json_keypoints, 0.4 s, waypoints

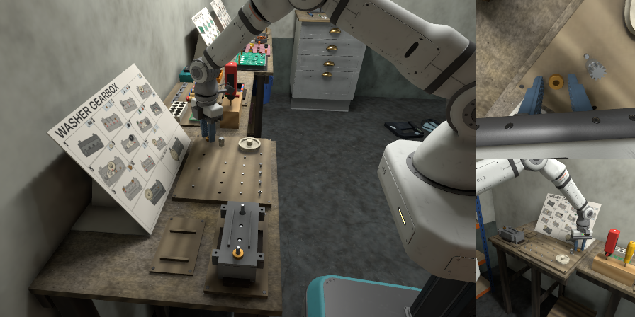R 666 -240 21, 0 0 -100, -76 65 0, 32. Base. Camera 429 581 517, 13 -81 -57, -99 -17 1
{"arm": {"points": [666.1, -240.7, 140.7, 685.9, -257.2, 20.7, 646.3, -223.6, 20.7]}, "base": [0.0, 0.0, 0.000]}

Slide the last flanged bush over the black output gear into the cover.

{"arm": {"points": [665.9, -240.5, 139.9, 678.7, -251.0, 19.9, 653.2, -229.4, 19.9]}, "base": [0.2, 0.0, 0.000]}
